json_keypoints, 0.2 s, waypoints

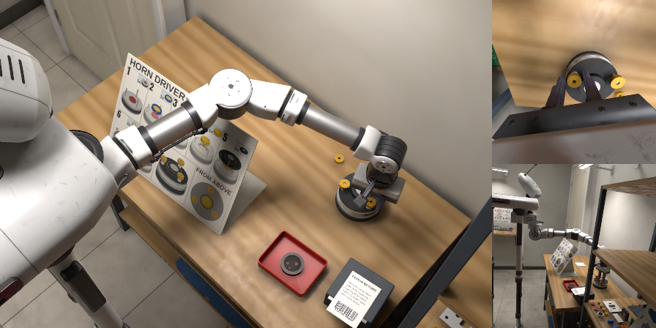R 752 -384 894, 1 1 -100, -33 94 1, 33. Base. Camera 62 -655 2195, 36 37 -85, 70 -72 -1
{"arm": {"points": [750.7, -385.0, 1014.0, 760.2, -408.6, 893.8, 742.9, -359.0, 894.2]}, "base": [0.0, 0.0, 0.000]}

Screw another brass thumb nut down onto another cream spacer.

{"arm": {"points": [750.8, -384.6, 1014.0, 776.8, -391.0, 894.1, 726.2, -376.6, 893.9]}, "base": [-0.7, -0.3, 0.000]}
